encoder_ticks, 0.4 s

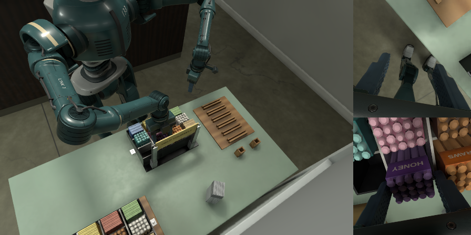R joints 95 26 -116 108 -108 71 111, 442 -102 135, 22 -10 -97, 40 92 0, 60. L joints 91 58 -115 119 79 -69 75, 373 245 121, -1 0 -100, 21 -98 -1, 60. Torso joints 490. Base. Camera 668 -465 957, -24 49 -83, 81 58 10
3125,2344,731,3277,820,2853,3310,60,3082,2710,745,3400,2944,1257,2899,60,490,0,0,2048

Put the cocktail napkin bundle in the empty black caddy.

3203,2371,793,3312,912,2921,3274,60,3082,2710,745,3400,2944,1257,2899,60,490,0,0,2048
